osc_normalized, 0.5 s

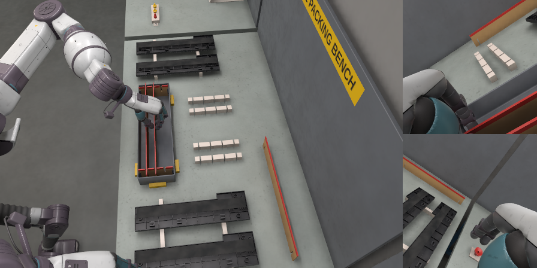R 559 -331 301, 0 0 -100, 100 0 0, 119, tips 21 -14 152, 30 130 154, 6 130 155. L 653 249 64, 7 0 -100, -100 -3 -7, 2, tips 21 -47 153, 30 -68 155, 5 -70 154. Base. Camera 749 -494 1048, 6 57 -82, 99 -11 0

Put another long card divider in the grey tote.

[0.000, 0.000, 0.000, 0.000, 0.000, 0.000, -1.00, 0.000, 0.000, 0.000, 0.000, 0.000, 0.000, 0.000, 0.000, 0.000, 0.000, 0.000, 0.000, 0.000, 0.000, 0.000, 0.75, -0.002, 0.051, 0.001, 0.000, -0.039, 0.001, -0.001, -0.035, 0.000, 0.000, 0.000, 0.000]
